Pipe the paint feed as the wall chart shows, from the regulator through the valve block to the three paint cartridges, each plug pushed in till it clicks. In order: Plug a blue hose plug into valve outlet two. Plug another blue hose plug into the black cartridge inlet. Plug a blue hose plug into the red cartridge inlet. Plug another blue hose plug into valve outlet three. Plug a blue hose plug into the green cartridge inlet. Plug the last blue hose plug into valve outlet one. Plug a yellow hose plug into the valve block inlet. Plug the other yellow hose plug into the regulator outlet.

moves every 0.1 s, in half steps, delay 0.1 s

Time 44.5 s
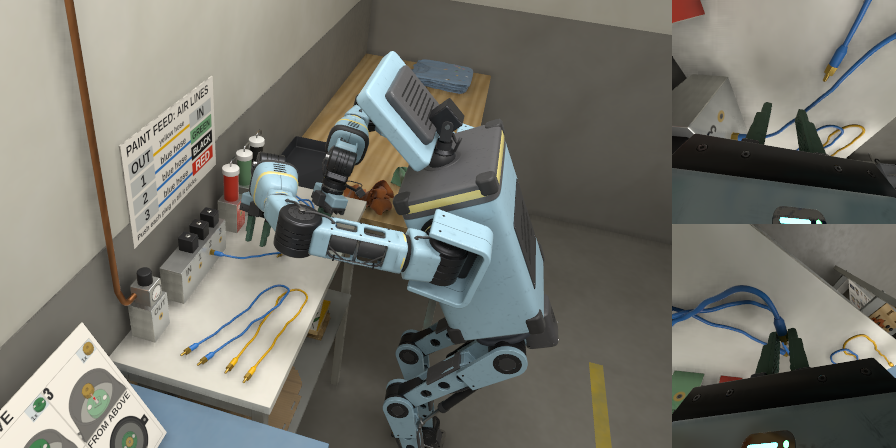C535 R512751595478595477548490413013e545694681 L468751578487595472590500457034e499696520

R511492553502520501500
R515492564504526501500
R515490573504530501500e541482548
R516490575504530501500
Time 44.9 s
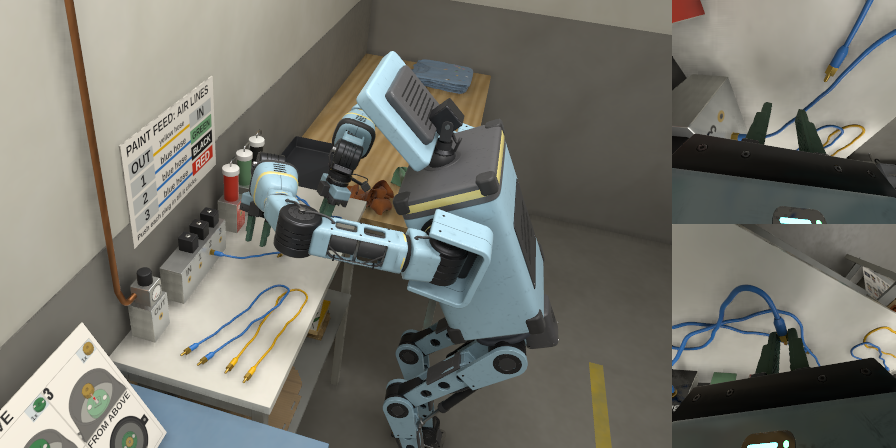C535 R515749609472595484531493405013e552692691 L468751578486595472590500457034e498696520

R516490568504526499500
R514492554502522499500
R510496541502516499500
R506498527502510499500
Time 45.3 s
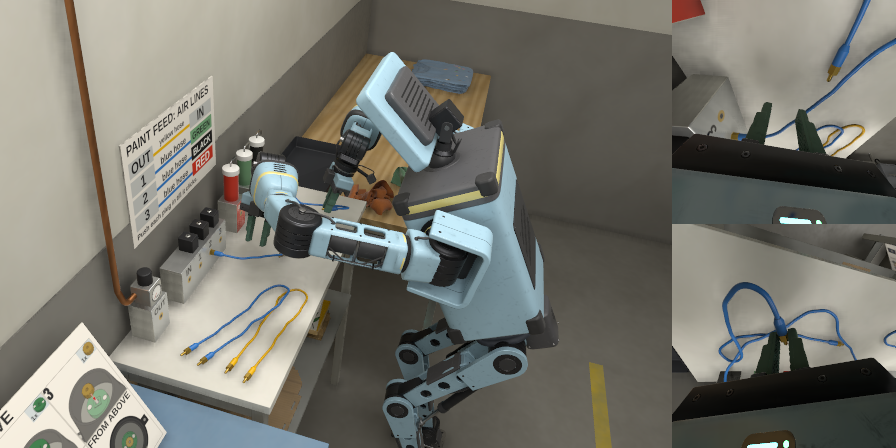C535 R518747621470595490516494401013e559691698 L468751578486595472590500457034e498696520

R502498514502506499500
hold
R500500500
hold
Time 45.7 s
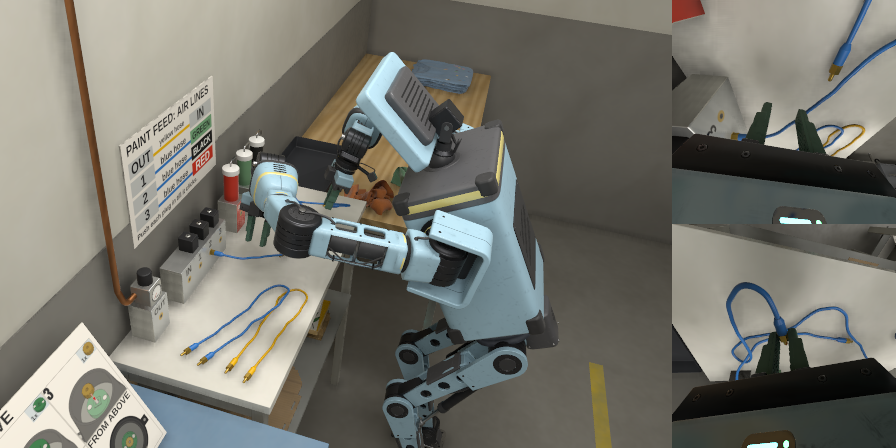C535 R518747623470595492512495401013e561691700 L468751578487595472590500457034e498696520

hold
hold
hold
hold
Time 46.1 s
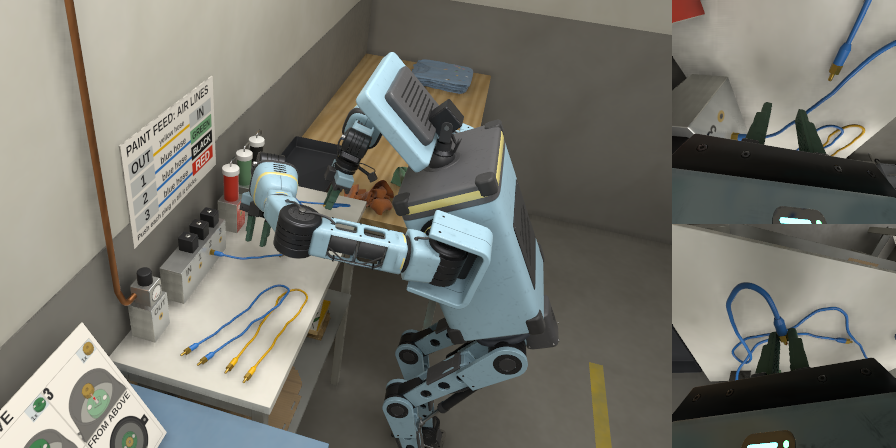C535 R518747623470595492512495401013e561691700 L468751578487595472590500457034e498696520

hold
hold
hold
hold
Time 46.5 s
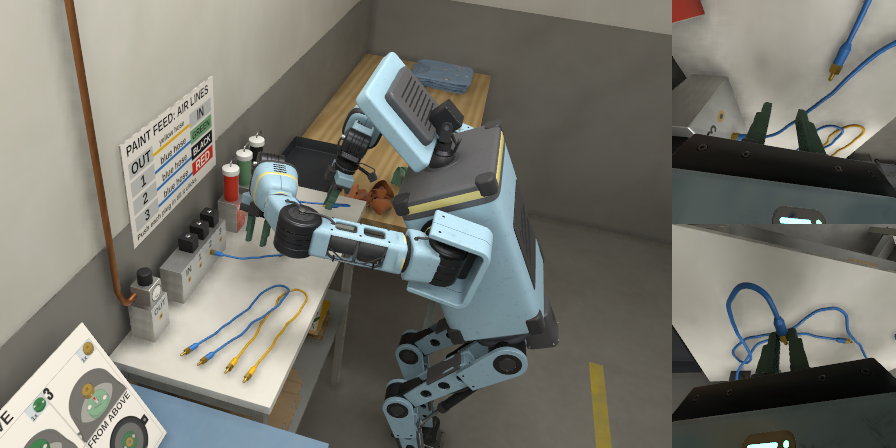C535 R518747623470595492512495401013e561691700 L468751578486595472590500457034e498696520

hold
hold
hold
hold
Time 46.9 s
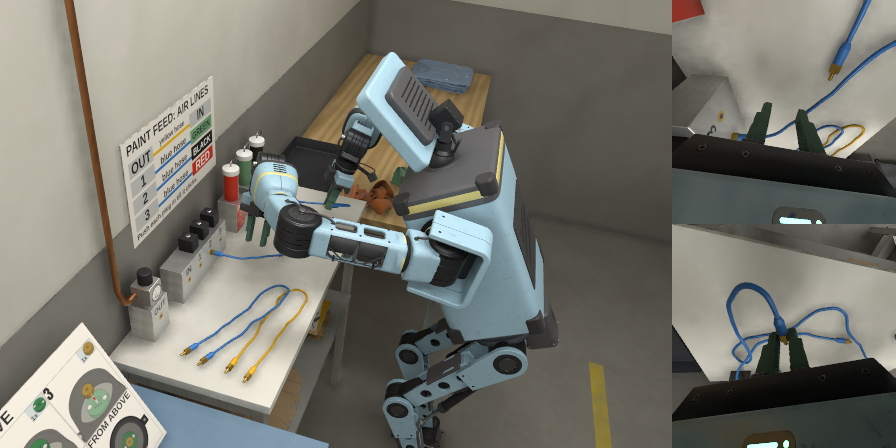C535 R518747623470595492512495401013e561691700 L468751578486595472590500457034e498696520

hold
hold
hold
hold
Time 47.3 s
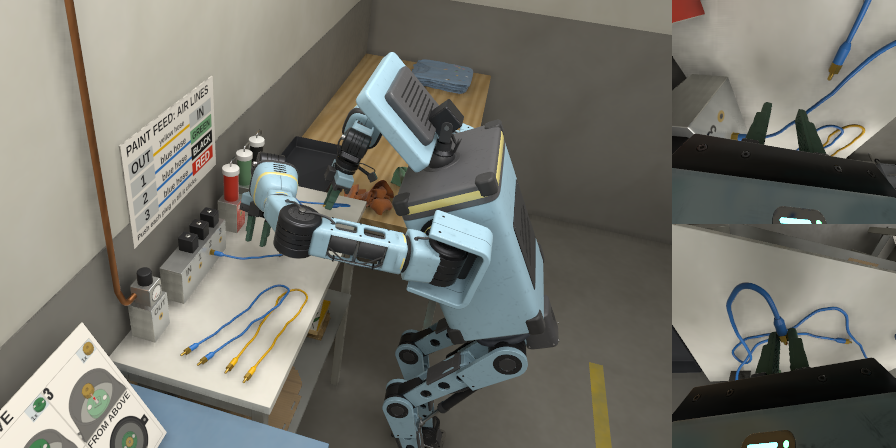C535 R518747623470595492512495401013e561691700 L468751578486595472590500457034e498696520

hold
hold
hold
hold
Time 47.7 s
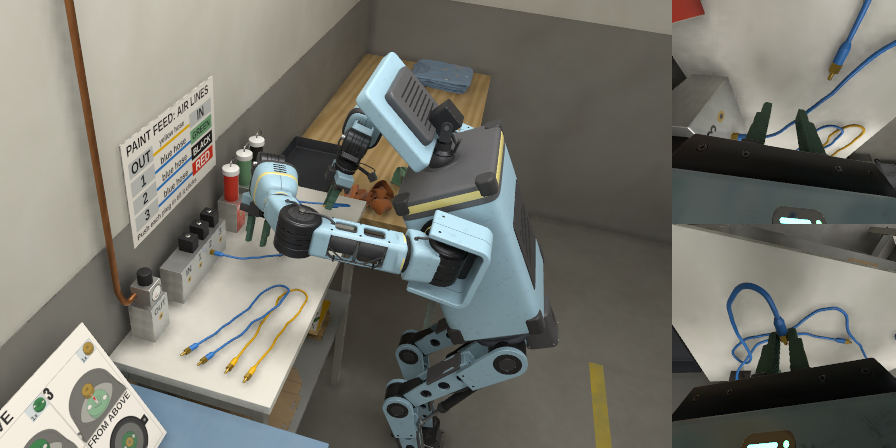C535 R518747623470595492512495401013e561691700 L468751578487595472590500457034e498696520

hold
hold
hold
hold
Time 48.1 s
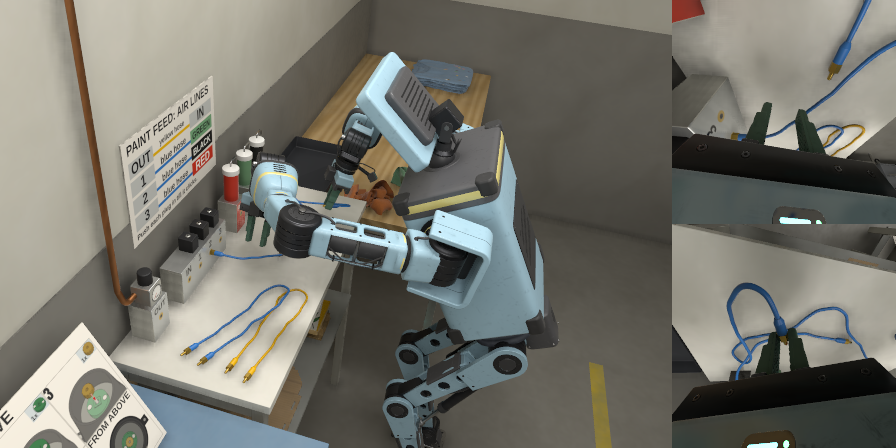C535 R518747623470595492512495401013e561691700 L468751578487595472590500457034e498696520

hold
hold
hold
hold
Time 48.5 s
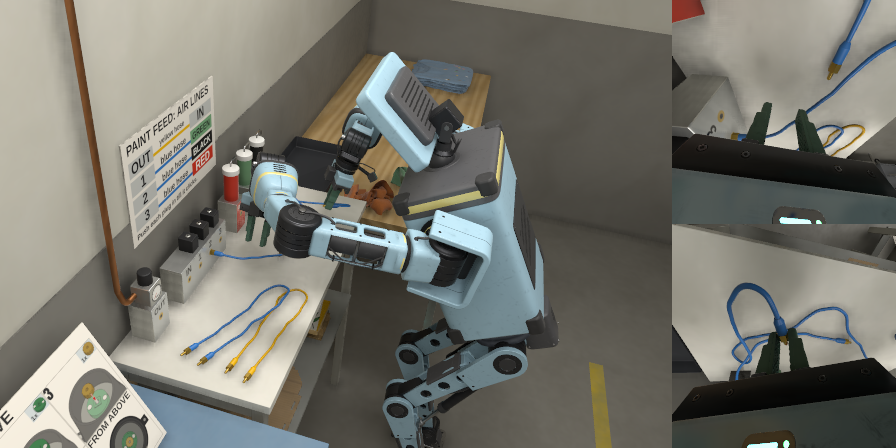C535 R518747623470595492512495401013e561691700 L468751578487595472590500457034e498696520

hold
hold
hold
hold
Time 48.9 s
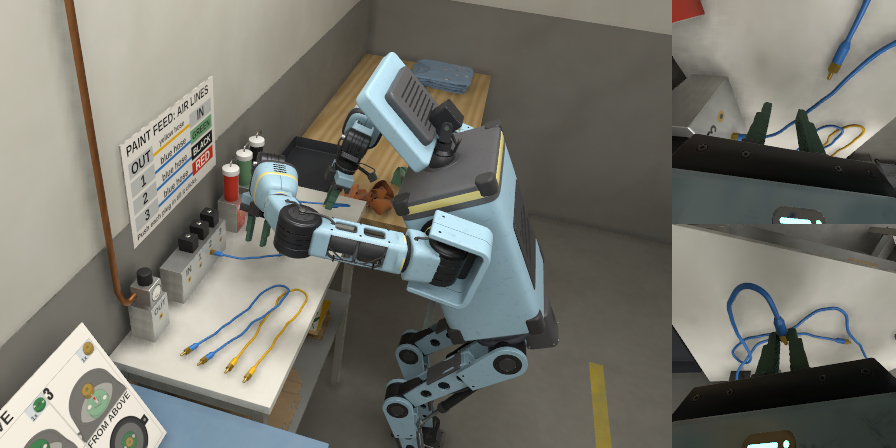C535 R518747623470595492512495401013e561691700 L468751578487595472590500457034e498696520

L512492507
L527484515e503482510
L542478523e505466515
L552476528500498500500e509464522
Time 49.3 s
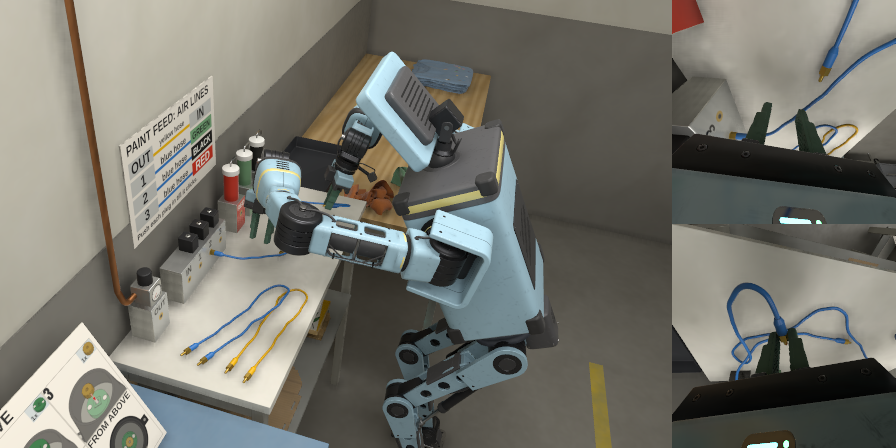C535 R518747623470595492512495401013e561690700 L473748581486595472590500457034e499692521

L560482533e508468529
L559492531e510466528
L547506524500498500500e507480525
L531528512e500506515
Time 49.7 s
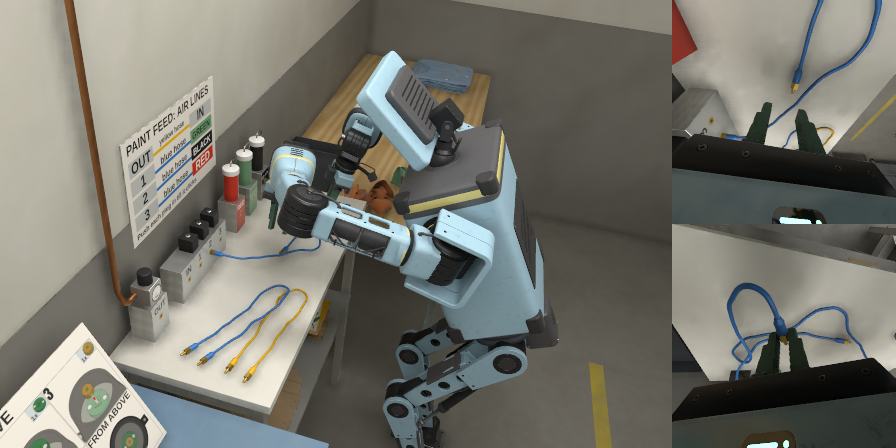C535 R518747623470595492512495401013e561690700 L485746588487595472591501458034e501686527

L516530504
L504518501
L502512499
hold
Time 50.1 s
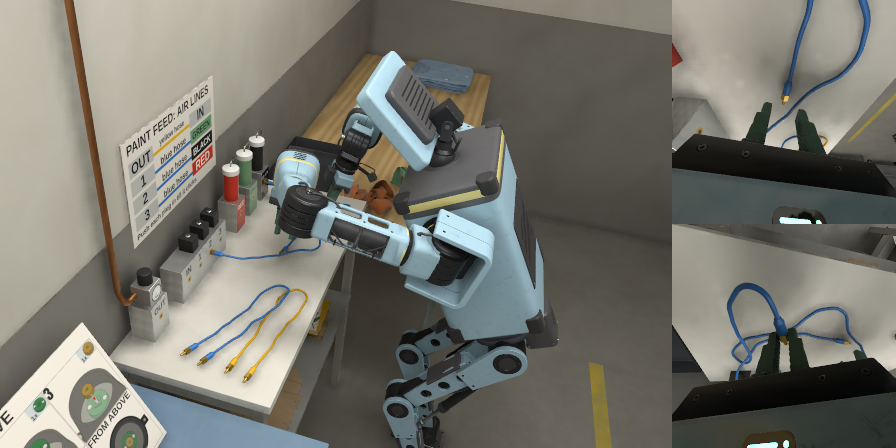C535 R518747623470595492512495401013e561690700 L487751588487595472591500459034e501688527

hold
hold
hold
hold
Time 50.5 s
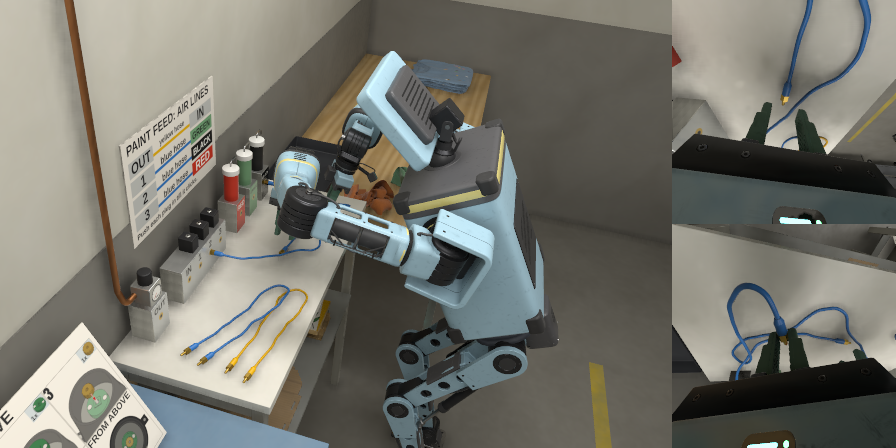C535 R518747623470595492512495401013e561690700 L487751588487595472591500459034e500688527

hold
hold
hold
hold
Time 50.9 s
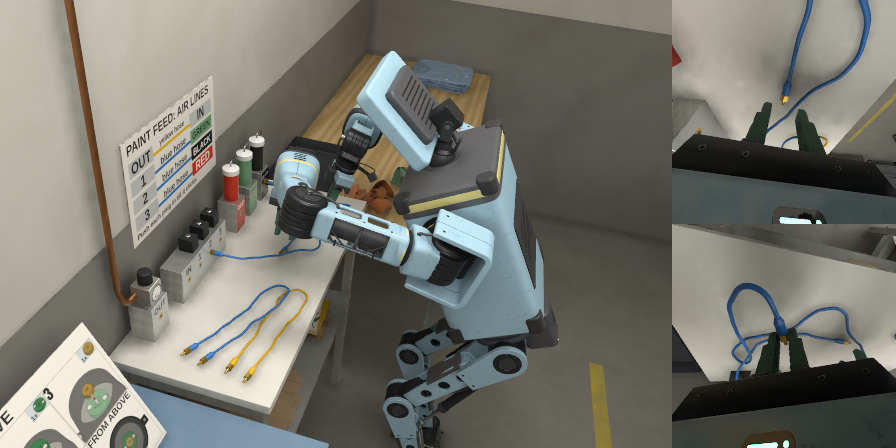C535 R518747623470595492512495401013e561690700 L487751588487595472591500458034e500688527

hold
hold
hold
L500518500
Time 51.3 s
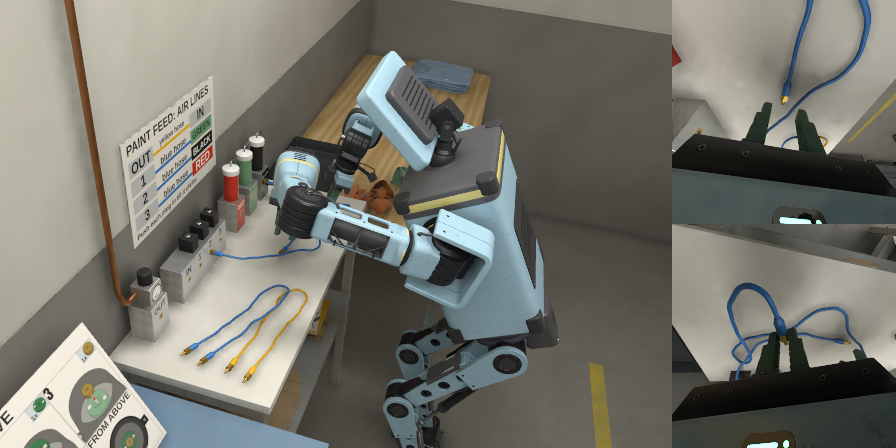C535 R518747623470595492512495401013e561690700 L487751588487595472591500459034e500688527

L499536498
L499544498
L499544498
L502538499
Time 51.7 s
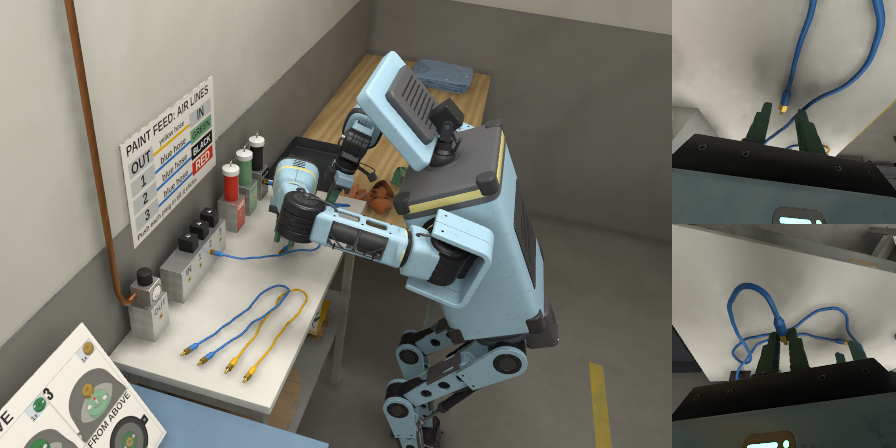C535 R518747623470595492512495401013e561690700 L487758588487595472591500459034e500692528

L502530499
L500518500
L500512500
hold
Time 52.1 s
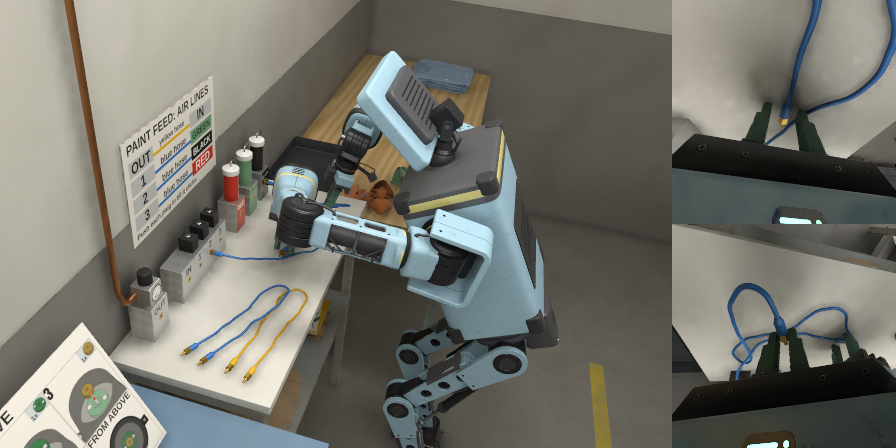C535 R518747623470595492512495401013e561690700 L487764588487595472591500458035e499695528

hold
hold
hold
hold
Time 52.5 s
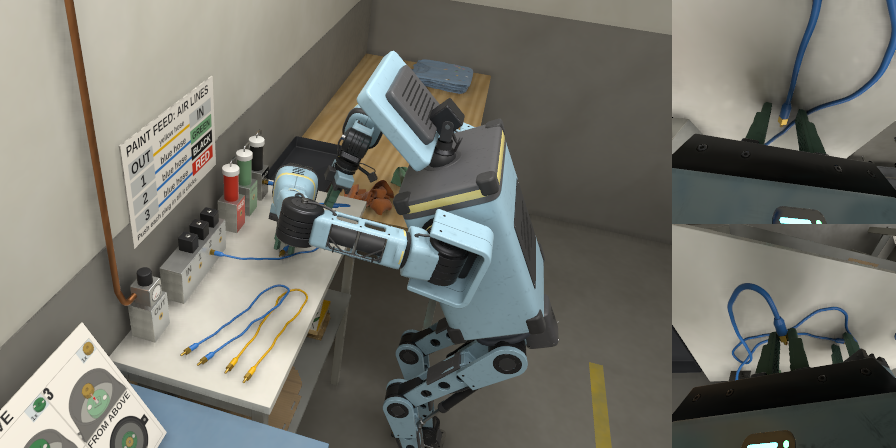C535 R518747623470595492512495401013e561690700 L487764588487595471591500458034e499695528

hold
hold
hold
L500504500502500499466
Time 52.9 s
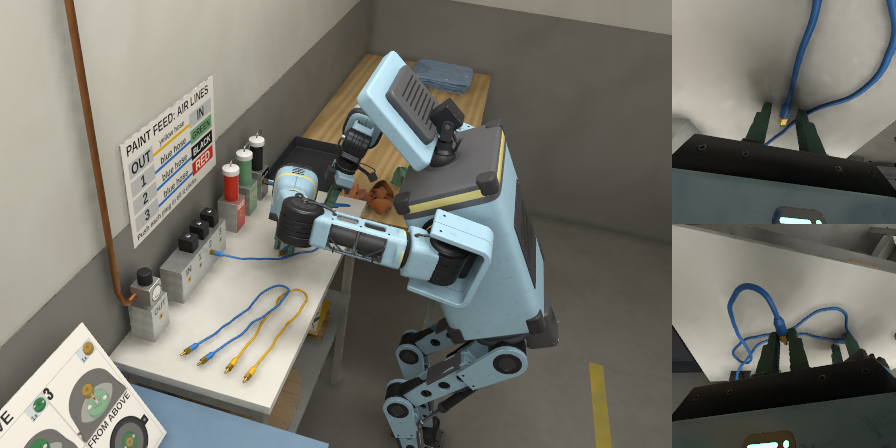C535 R518747623470595492512495401013e561690700 L487764588487595471591500458034e499695528

L500500500
hold
L498498501501500502500
hold
